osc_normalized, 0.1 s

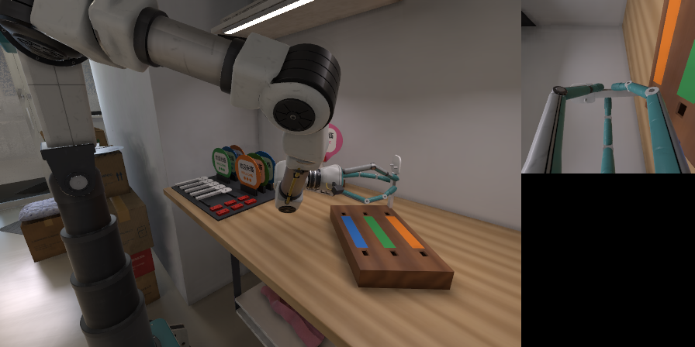R 668 -475 963, 71 -70 -8, 31 41 -86, 20, tips 0 -16 199, 13 7 199, -16 9 200. Base. Camera -16 -716 1209, 61 73 -31, 75 -66 -4

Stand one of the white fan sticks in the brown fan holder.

[-0.010, 0.003, -0.024, 0.004, -0.005, 0.007, 0.78, 0.000, 0.000, 0.000, 0.000, 0.000, 0.000, 0.000, 0.000, 0.000, 0.000, 0.000, 0.000]
